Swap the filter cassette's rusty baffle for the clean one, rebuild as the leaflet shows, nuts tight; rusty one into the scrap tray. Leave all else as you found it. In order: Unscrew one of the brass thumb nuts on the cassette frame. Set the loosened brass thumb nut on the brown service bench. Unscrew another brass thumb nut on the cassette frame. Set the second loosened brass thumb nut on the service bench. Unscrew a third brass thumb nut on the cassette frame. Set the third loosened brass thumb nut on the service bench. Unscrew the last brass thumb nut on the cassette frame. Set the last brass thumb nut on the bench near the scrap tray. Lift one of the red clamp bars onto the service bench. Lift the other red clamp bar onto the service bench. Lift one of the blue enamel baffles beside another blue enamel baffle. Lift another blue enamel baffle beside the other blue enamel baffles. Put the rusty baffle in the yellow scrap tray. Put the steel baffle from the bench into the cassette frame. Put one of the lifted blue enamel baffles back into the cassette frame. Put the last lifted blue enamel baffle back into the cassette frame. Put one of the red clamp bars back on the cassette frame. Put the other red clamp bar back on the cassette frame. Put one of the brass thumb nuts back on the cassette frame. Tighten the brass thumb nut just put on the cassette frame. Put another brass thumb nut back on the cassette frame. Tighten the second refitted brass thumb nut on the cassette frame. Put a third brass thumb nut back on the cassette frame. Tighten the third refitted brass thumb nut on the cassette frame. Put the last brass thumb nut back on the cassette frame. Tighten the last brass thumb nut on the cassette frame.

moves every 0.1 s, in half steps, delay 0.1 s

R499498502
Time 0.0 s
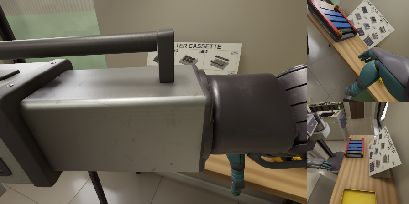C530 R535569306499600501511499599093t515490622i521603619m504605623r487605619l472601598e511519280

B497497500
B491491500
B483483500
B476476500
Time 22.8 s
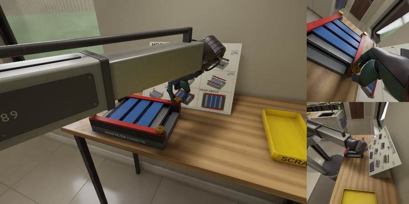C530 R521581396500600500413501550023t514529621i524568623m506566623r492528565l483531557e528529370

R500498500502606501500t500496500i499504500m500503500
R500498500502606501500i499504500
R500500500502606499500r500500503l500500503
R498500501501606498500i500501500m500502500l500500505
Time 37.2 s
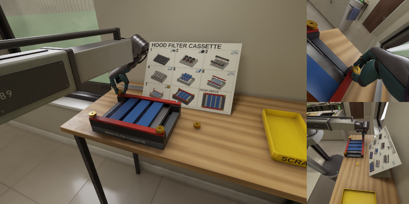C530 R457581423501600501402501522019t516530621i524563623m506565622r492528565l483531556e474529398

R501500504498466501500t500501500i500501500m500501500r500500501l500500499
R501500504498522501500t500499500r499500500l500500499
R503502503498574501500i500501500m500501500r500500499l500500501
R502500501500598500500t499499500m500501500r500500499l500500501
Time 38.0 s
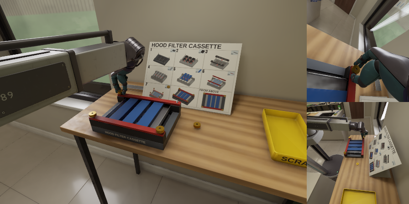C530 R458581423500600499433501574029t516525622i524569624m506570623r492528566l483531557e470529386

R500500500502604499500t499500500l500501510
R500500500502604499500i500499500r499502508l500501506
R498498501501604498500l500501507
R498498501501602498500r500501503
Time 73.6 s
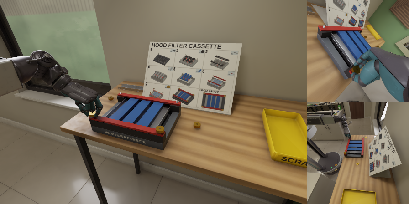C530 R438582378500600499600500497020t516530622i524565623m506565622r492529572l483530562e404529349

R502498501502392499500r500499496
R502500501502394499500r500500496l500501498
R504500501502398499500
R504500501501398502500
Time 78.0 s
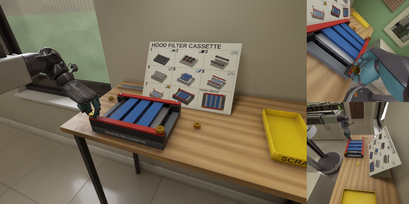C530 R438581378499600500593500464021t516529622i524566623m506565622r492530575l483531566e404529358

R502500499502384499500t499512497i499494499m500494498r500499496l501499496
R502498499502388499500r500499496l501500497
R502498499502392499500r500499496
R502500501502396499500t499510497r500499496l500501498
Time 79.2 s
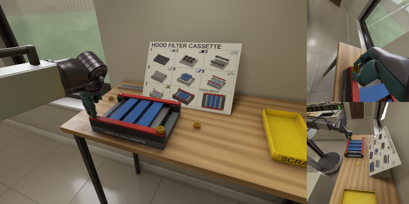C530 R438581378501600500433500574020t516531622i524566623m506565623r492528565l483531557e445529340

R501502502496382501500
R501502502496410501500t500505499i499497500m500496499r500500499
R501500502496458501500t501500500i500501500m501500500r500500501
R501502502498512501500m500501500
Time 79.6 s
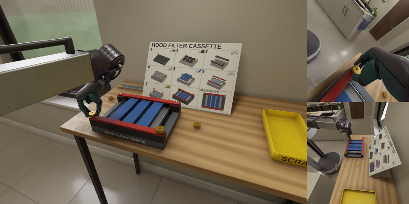C530 R438581378500600501400500503020t515530622i524565623m505565623r492528564l483531556e453529360

R502502501498564501500t500499500i500501500m500501500
R502500499501594502500i500501500m500501500
R502500499502604501500t500499500i500501500m500501500
R500500500502606501500t500495500i500504500m500505500l500500501
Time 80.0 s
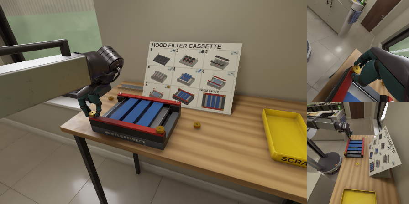C530 R439581378500600500408500540024t515529622i524567623m506567623r492528565l483531556e451529351

R500498500500606500500i500505500m500506500r499501506l500501505
R502498499500606500500m500504500l500499507
R500498500502604499500i499501500r499502510l500501507
R498498501504604499500l500501509
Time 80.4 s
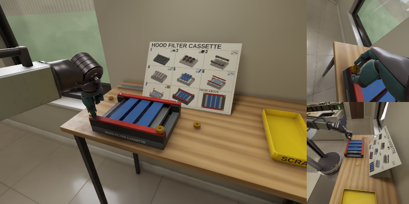C530 R439581378499600499465501594033t515524622i524572623m506572623r492529569l483531560e438529333

R498498501504604499500r500502506
R498498501501604498500r500501503l500500502
R499498502501604498500l500501502
R499498504502604499500l500501502
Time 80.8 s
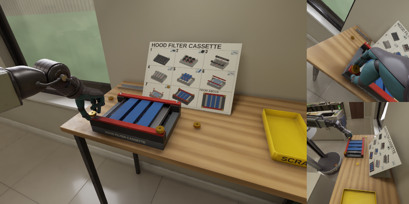C530 R439581377499600499534501594033t515524622i523572623m506572623r491531577l482532568e419529329

R499498504500604500500l500501503
R499498504499606498500
R501500504499606498500
R501500504499606498500
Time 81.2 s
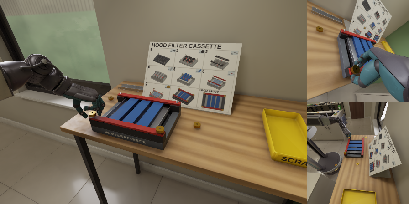C530 R438581377499600500595501533033t515524622i523572623m506572623r491531578l482532570e406529341

R501500502498606499500
R501500502498606501500t500504500i500494500m501495500
R501500504498606501500t500506500i500493500m501493500
R501498504498582501500i500492500
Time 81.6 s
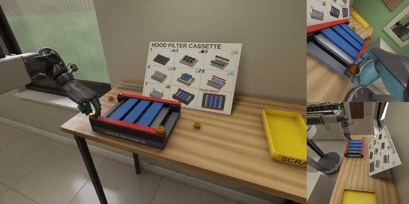C530 R438581377500600501589500454032t515524622i523571623m506571623r491531578l482532570e405529362

R501498502498540501500t500505499i500495499m500494499
Rt500501499m500497499
Rt501506498i500496499m499496498r500500498l500500499
Rt502511497i499493499m499494498r500499496l501499497
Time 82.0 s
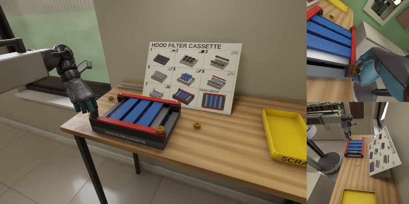C530 R438581378501600501566500425022t515528622i524565623m507566624r491531578l482532570e410529372

R501500502498474501500t502513496i499493499l501499496
R500500500498426501500m500495498r500499496l502499496
R502500499500394500500t501510497r500499496l501499496
R502498499500384500500t500508498m501496499r500499496l501500496
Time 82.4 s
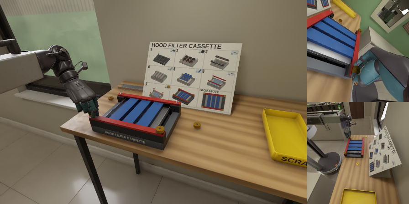C530 R438581378500600500583500445020t516529622i524564623m506564623r492530575l483531566e407529367

R500498500501384498500t499510497r500499496l501499496
R500500500501384498500t499512497i499493499m500495499r500499496l501500496
R500500500500386500500t500512496m500495498r500499496l501500497
R502498499500390500500r500499496l500500498
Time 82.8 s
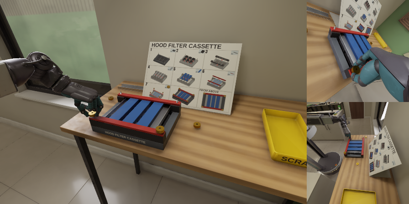C530 R438581378500600499595500530020t516529622i524564623m506564623r492529570l484530561e406529343

R502500499502394499500r500499496l500500498
R502500499502398501500m500494498r500500496
R504500499501400502500
R504500501500394500500
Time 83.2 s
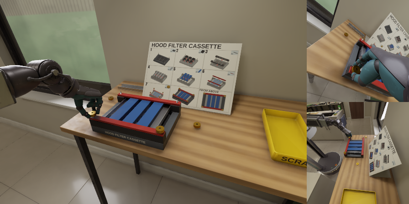C530 R438581378500600499544501590020t516530621i525564623m506565623r492528566l484531557e419528330

R502500501501386502500
R502500501501384502500t499510497i498492498r500500497
R502500501499382502500
R502500501499382502500
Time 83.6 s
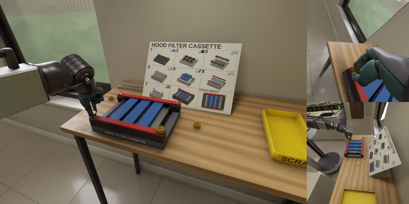C530 R438581378501600500462500592020t516530621i525564623m506565623r492528566l483531557e438529333

R501502502499384502500
R501502502496384501500
R501500502496392501500t500508498i499494499m500495498
R502500501497432503500t500503500i500498500m500499500r500500499l500500501
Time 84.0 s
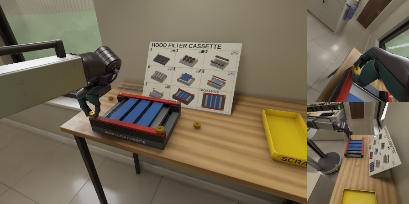C530 R438581378501600501404501528020t515530622i524564623m506565623r492528565l483531557e451529353

R502500501498482501500t501500500i500501500m500501500r500500501l500500501
R502502499498540501500t500499500r499500500l501500500
R502502499498584501500i500501500m500501500r500500499l501500500
R502500499501600502500t500499500m500501500r500500499
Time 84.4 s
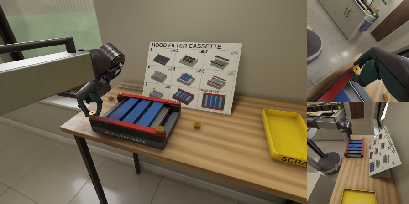C530 R438581378500600500401500513023t515529622i525566623m506566623r492528565l483531557e453529358

R502498501502604501500t500497500i500503500m500503500
R501498502502606499500t500495500i499506499m500506500r500500503l500500505
R500500500502606499500t500496500i499506499r500500505l499500505
R499500498502606499500m500502500r499502508l499501510
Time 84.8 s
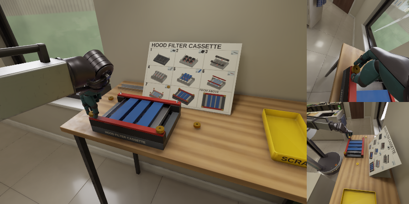C530 R439581378500600499439501579029t515526622i525569624m506570623r492528566l484530557e444529339

R500498500502604499500i500501500l499501506
R500498500502604499500i500499500r499501504
R498498501502604499500r500501503l500501502
R497498503502606499500r500501503l500501502
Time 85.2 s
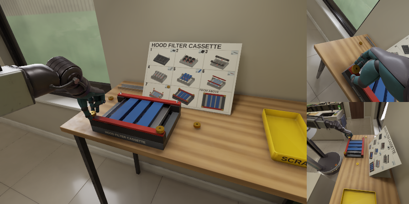C530 R439581377499600499514501599033t515524622i524572623m506572623r491530574l482531565e427529329

R497498505501606498500r500502503l500501505
R499498504501604498500
R499498504501604498500
R501500504499606498500
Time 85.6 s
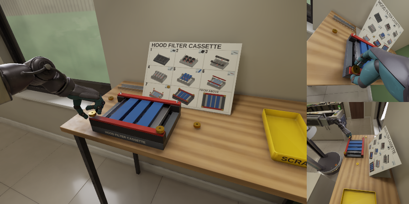C530 R438581377499600500575501567033t515524622i524571623m506572623r491531577l482532568e410528335

R501500504499606498500
R501498502500606500500
R501500502498606501500t500502500m500497499
R501500504498606501500t500505500i500497500m500494499
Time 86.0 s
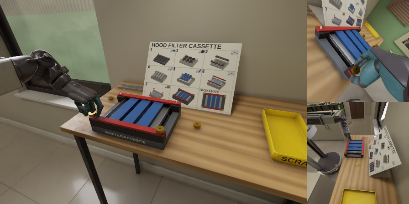C530 R438581377500600501599501483033t515524622i524571623m506572623r491532578l482532570e404529354

R501500504498598501500i500493500
R501500502498562501500t500504500i500491500m500495500
Rt500504500i500497500m500496500
Rt500501500i500501500m500501500
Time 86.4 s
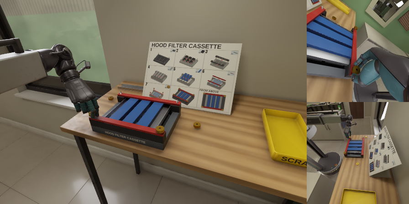C530 R438581378501600501567500426023t515528622i524566623m506566623r491532578l482532570e410529372

Rt500505498i499499499m500499499r500499499l501500500
R501500502498494501500t501509497i499496499m500497498r500499496l501499497
R500500500498454501500t500505498i499498499m500498499l501499496
R502500499500410500500t500505499i500497500m500497500r500499496l501499496
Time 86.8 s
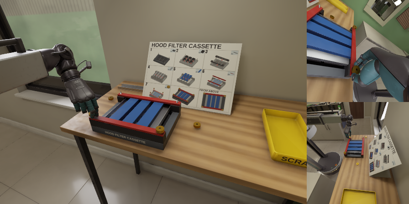C530 R438581378500600500567500426023t515529622i524566623m506566623r491531578l482532570e410529372

R502498499500392500500t500505499r500499496l501499496
R500498500499390498500t499507498i500496500m500496499r500499496l501500496
R502500499501388498500t499509497i499496499r500499496l501500496
R502500499502388499500t499510497m500495498r500499496l501500496
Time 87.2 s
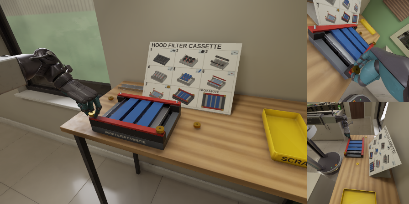C530 R438581378499600499598501482021t516529622i524565623m506566623r492530573l483531564e404529353

R502498499500388500500t499511497i499496499m500495498r500499496l501500496
R502498499502390499500r500499496
R504500499502394499500i499495499m500494498r500499496l500500498
R504500501502398499500t498509497r500500496l500500498
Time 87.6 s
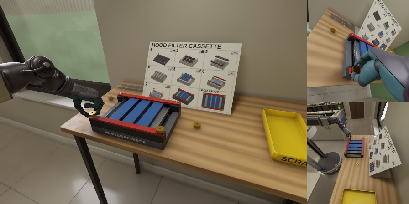C530 R438581378500600499571501571020t517530622i524565623m506566623r492529568l484531559e412528333

R504500501502398499500
R504500501501396502500
R504500501499394502500t497509497r500500497
R503500503501390502500
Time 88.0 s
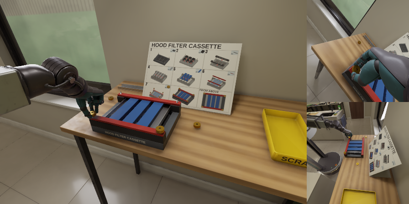C530 R438581378501600499499501600020t517531621i524566623m506566623r492529565l483531556e429528329

R503500503501388502500
R503500503499388502500
R501502504498388501500
R501500502498390501500
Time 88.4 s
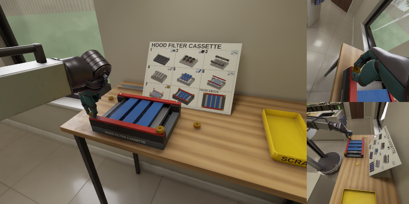C530 R438581378501600500425500566020t516530621i523565623m506566623r492529564l483531556e447529342

R501496502497422503500
R501494504497466503500
R501494502
R501496502
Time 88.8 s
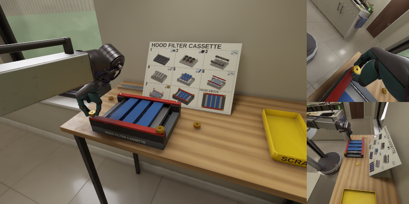C530 R438580378500600500401500515020t514530621i523565623m506566623r492529564l483531556e453528357

Rt500508497i500496499
Rt500505499i500498500m500495498
Rl501500501
Rr500501499
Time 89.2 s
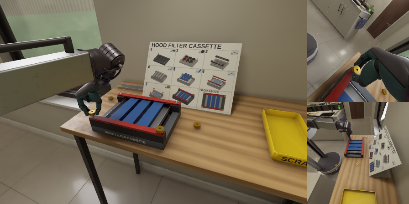C530 R438580378500600500401500515020t514530621i524564623m506566623r492529564l483531556e453528357

R501496502500502500500l501500502
R501484502500506500500
R501474502500512500500
R496476507500524500500
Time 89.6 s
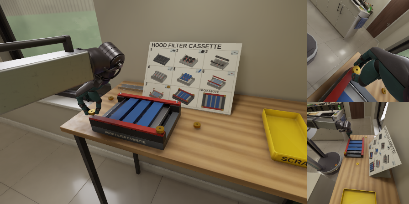C530 R438578378500600500401500517021t514529622i524564623m506566623r492529564l483531557e453527357

R487482514500538500500
R476490525500552500500t500508497
R463498539502566499500t501509497i499497499m500494498l500500501
R448500555502584499500t501510497
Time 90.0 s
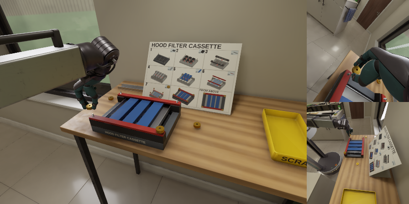C530 R435574381500600499410500544021t514529622i524564623m506566623r493529564l483531557e449523352

R443502559502594499500i499496499r499500498
R451504550502584501500l501500500
R463510539504572501500
R476522527504566499500
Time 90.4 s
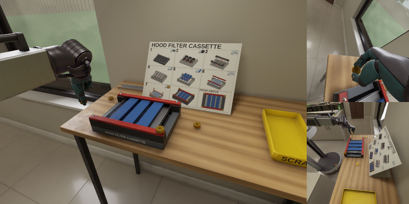C530 R425575393499600499455501589021t515530621i523564623m506566623r492529564l483531557e430523348

R486538516502568499500
R492556508502576499500
R497568503501582498500
R498572501500584500500
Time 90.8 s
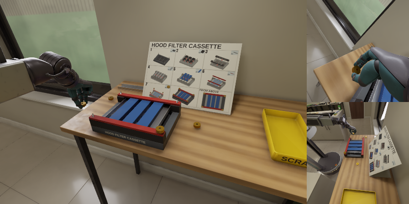C530 R421581397499600500500500600020t515530621i523564623m506566623r492529564l483531556e415530346

R499568502502576499500
R499550502501548498500
R498532501499520498500t501506498i500498499m500496498r500500499l500500501
R502516499t500501500i500499500m500499500r500500499l500500501
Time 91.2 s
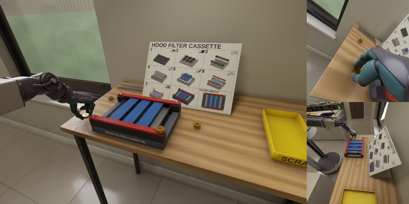C530 R421597397499600501557500582020t515530621i523564623m506566623r492529564l483531556e402542348

Rt500499500i500501500m500501500r499500500l501500500
Rr499500500l501500500
Rt500499500i500501500m500501500r500500499
Rt500499500i500501500m500501500r500500499
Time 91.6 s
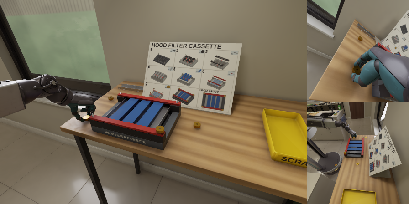C530 R421599397500600500559500581023t515528622i524565623m506567623r492529564l483530556e402544349

Rt500496500i500504500m500504500
Rt500495500i500506500m500505500r500500503l500499504
Ri500506500r500499506l500501508
Rt500497500r499501509l500501507
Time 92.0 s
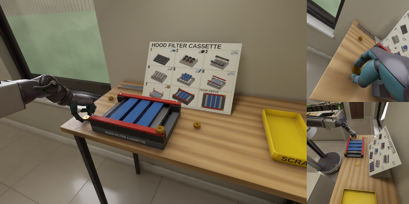C530 R421599397500600500559500581030t515525622i524569623m507570623r492529565l483530557e402544349

R501494502500502500500m500501500l500502510
R500484500l500501507
R500464500500510500500r500501503l500501506
R501438502500528500500r500501503l500501502
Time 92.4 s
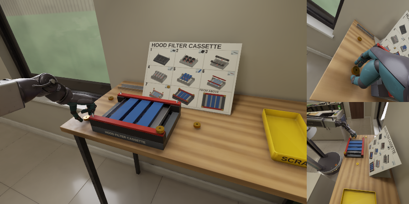C530 R421598397500600500559500581035t515522622i524573623m507573623r491530574l482531566e401542349

R502424501500542500500l500501502
R508424498500546500500l500501502
R522436490500548500500
R542454478500552500500
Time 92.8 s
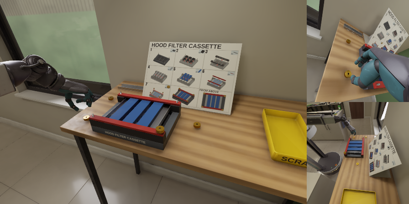C530 R422582396500600501579500561036t515522622i524573623m507573623r491531577l481532570e397530352

R564474467498556501500
R583488455498558501500
R598496447498562501500
R607500443500566500500
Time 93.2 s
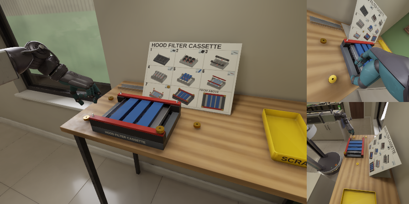C530 R434575389500600501597500524036t515522622i524573623m507573623r491531578l481532570e402524355

R613500441499570498500
R614498439498572499500
R614498439498572501500
R614500439498572501500
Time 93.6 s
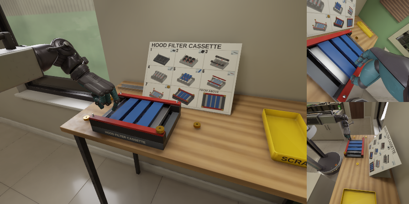C530 R458574376500600501596500472036t515522622i524573623m507573623r491531578l481532570e421523356

R614498439498572499500
R614498439498572499500
R610498440498568501500
R602498446500562500500
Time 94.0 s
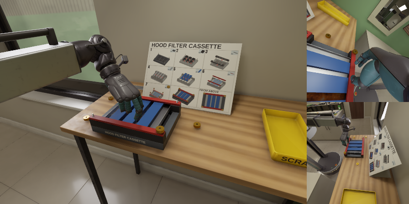C530 R482573361500600500567500426036t515522622i524573623m507573623r491531578l481532570e448522358

R581498456499552498500
R554500471498534501500
R529500484498518501500
R511500495
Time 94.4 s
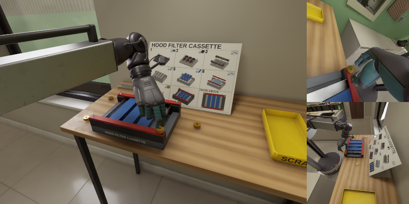C530 R500573352500600500535500406036t515522622i524573623m507573623r491531578l481532570e471522357

hold
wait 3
R499500502
hold
R499500502
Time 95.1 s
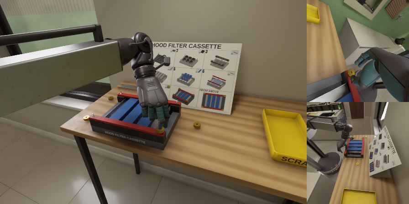C530 R501573351500600500532500405036t515522622i524573623m507573623r491531578l481532570e473522357

hold
hold
R499510502
R499520502
R499526502
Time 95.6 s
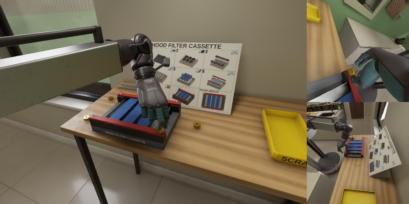C530 R501575351500600500532500405036t515522622i524573623m507573623r491531578l481532570e473523357

R501530502t500502500m500498500
R501526502t500505500i500496500m500495500
R501518502t500508500i500493500m500491500
R499510502i500490500m500495500
